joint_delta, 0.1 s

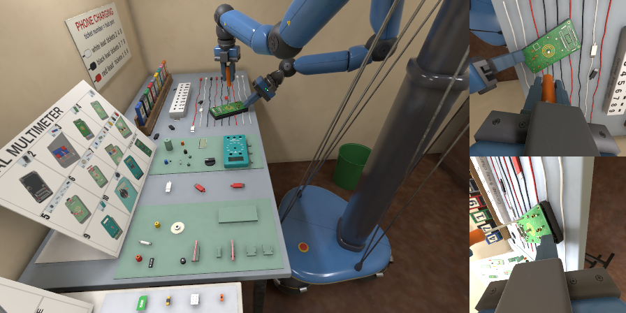R joints -7 -19 100 25 -36 56, 450 -113 31, 68 34 -66, -59 -29 -76, 0. L joints -36 35 65 0 -100 131, 530 -116 139, 1 -1 -100, 100 9 0, 23. Torso joints 757. Base. Camera 153 751 509, 30 -70 -65, -93 -36 -4

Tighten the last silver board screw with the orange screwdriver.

R500504489496496503501 L501501483500517534477 B500500500
